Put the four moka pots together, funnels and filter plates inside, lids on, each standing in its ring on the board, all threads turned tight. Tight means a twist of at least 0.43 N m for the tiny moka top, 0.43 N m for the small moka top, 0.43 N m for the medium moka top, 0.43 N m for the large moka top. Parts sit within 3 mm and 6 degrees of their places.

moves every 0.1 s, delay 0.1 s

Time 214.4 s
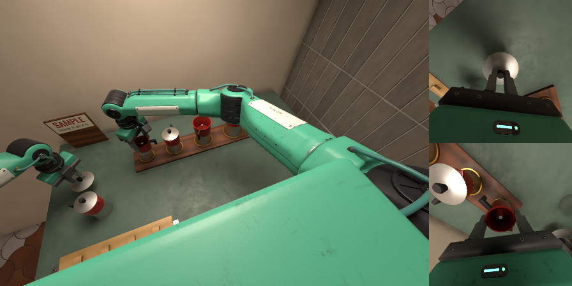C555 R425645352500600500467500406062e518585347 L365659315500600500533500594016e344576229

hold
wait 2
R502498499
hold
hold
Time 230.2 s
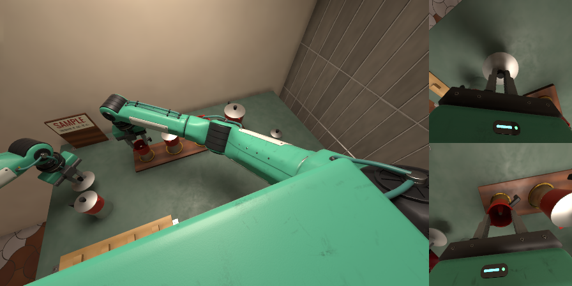C554 R417652357500600501598499519048e505606331 L364659317500600500533500594016e343577231

R502523499499518501500
hold
hold
R502526500499507501500
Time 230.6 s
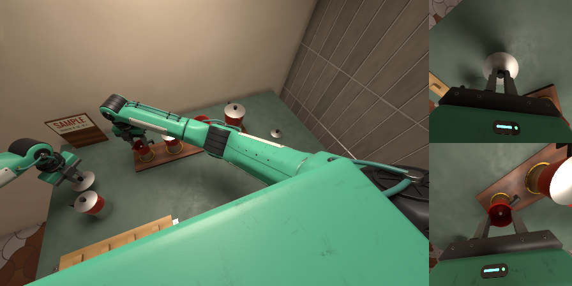C554 R417652356500600501600500497048e505607330 L364659317500600500533500594016e343577231

R502529500499514501500
R502529500499516501500
R502529500499516501500
R502529500499517501500
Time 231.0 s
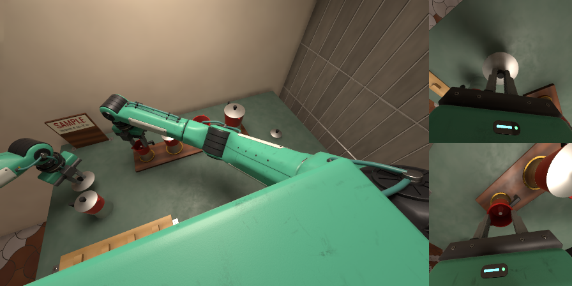C554 R417652357500600501598500479048e503608329 L364659317500600500533500594016e343577231

R502529500500517501500
R502529500500516501500e505512494
R502529500499516501500
R502529500499516501500
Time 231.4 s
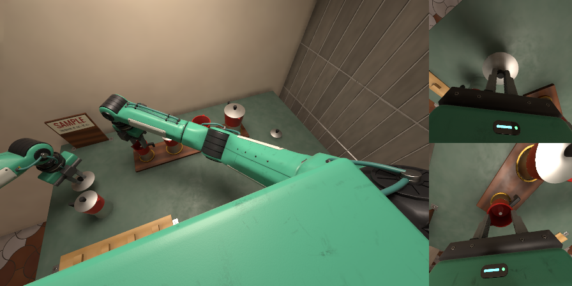C554 R417652357500600501591500458048e503609328 L364659317500600500533500594016e343577231

R502529500500516501500
R502529500500517501500
R502529500500517501500
R502529500500517501500
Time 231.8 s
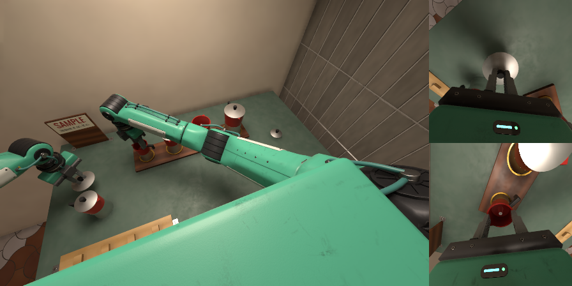C554 R417652357500600501579500439048e502610326 L364659317500600500533500594016e343577231

R502529501500517501500
R502529501500514501500
R500501502500495500500
hold
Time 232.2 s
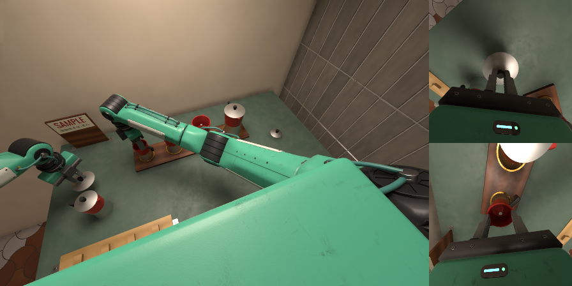C554 R417652356501600500569500428048e502610325 L364659317500600500533500594016e343577231

hold
hold
hold
hold
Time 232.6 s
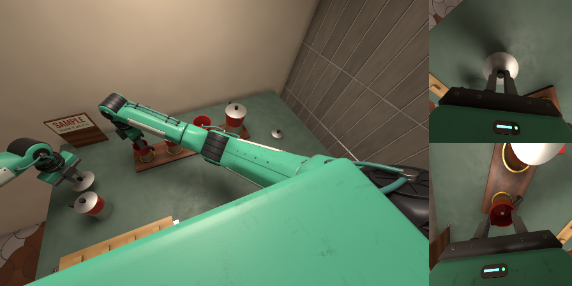C555 R418652356500600501574500433048e504611324 L365659316500600500533500594016e344576229

R502503499500504500500
R502504499500509500500
R503505499500516500500
R504505500500522500500e501501500
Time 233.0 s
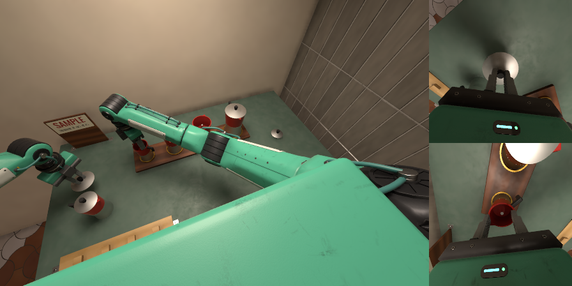C555 R418652355500600501568500427048e504611323 L365659316500600500533500594016e344576229

R504505500500525500500e503499503
R504505500500525500500e501501500
R503503500500517500500
R503500499
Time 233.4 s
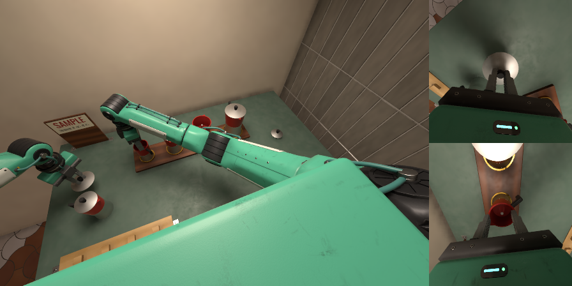C555 R419652356500600500540500408048e505611324 L365659316500600500533500594016e344576229

R502497499
R502494499
R503487499
R505482500 L503498499
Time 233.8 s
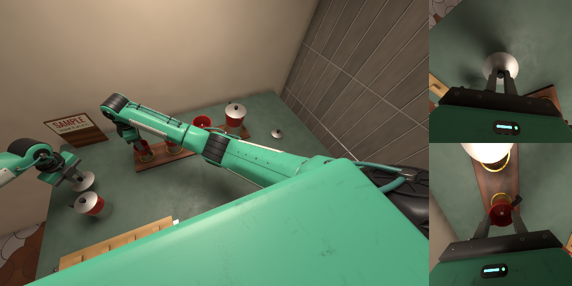C555 R419651355500600500537500407048e505611324 L365659315500600500533500594016e344576229

R513479502 L507495502
R523477504500499500500 L514491506
R536476507500497500500 L526485512
R547476510500496500487e535505518 L536479516
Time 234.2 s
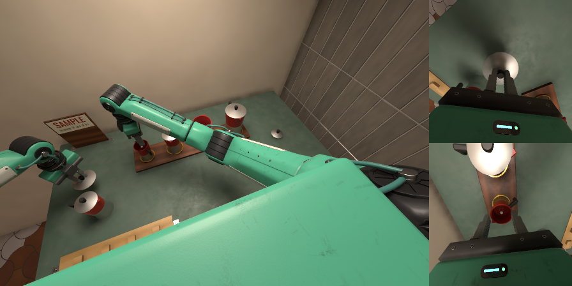C555 R426641357500600501538501408048e512613328 L369656318500600500533500594016e345577233

R555479511500496500500e548497529 L543474519
R559482512500496500500e559486538 L546472521
R560486512499495500500e565477539 L548472522
R560490512499495499500e568470535 L549473522
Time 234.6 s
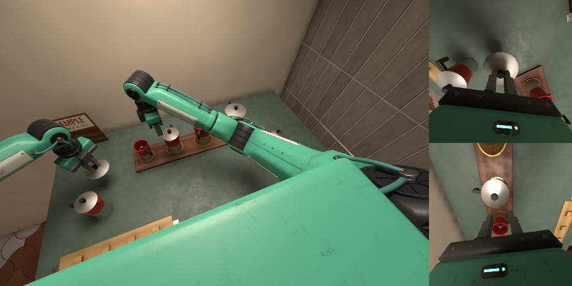C555 R449632362499600502544502410035e538609342 L387645327500600500533500594016e348576246

R561492512499495499500e569464530 L549475522
R562492512499495500500e570459524 L550478522
R562492512499496500500e566465513 L551481523
R562493512499496500500e559479501 L552483523
